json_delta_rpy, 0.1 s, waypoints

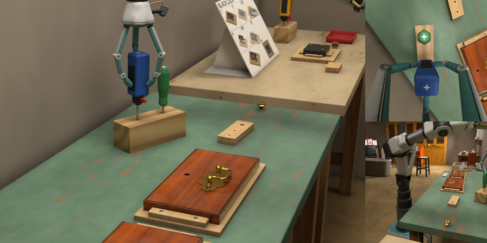R 699 -19 1012, 0 0 -100, -59 81 0, 41, tips 0 -28 199, 23 14 199, -21 13 199. Base. Camera -45 1257 1428, 41 -85 -33, -90 -44 1

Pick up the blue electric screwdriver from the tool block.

{"arm": {"position": {"x": -0.5, "y": 1.6, "z": 67.2}, "rotation": {"roll": 0.0, "pitch": 0.0, "yaw": 0.1}, "grip": 0.15, "thumb": {"thumb_x": 0.0, "thumb_y": 24.2, "thumb_z": -7.1}, "index": {"index_x": -30.6, "index_y": -21.5, "index_z": -13.1}, "middle": {"middle_x": 29.2, "middle_y": -16.4, "middle_z": -12.0}}}
